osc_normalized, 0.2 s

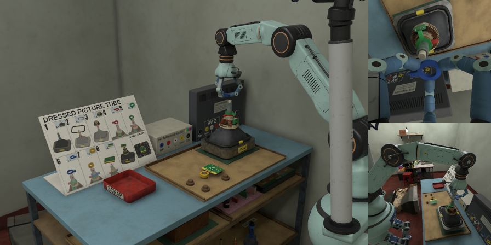R 581 -130 259, -1 0 -100, 73 68 -1, 32, tips 0 -25 132, 21 12 131, -21 11 132. Base. Camera -415 1086 722, 67 -65 -35, -70 -72 0

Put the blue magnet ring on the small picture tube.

[-0.068, -0.030, -0.074, -0.020, 0.013, 0.001, 0.75, 0.000, 0.000, 0.000, 0.000, 0.000, 0.000, 0.000, 0.000, 0.000, 0.000, 0.000, 0.000]
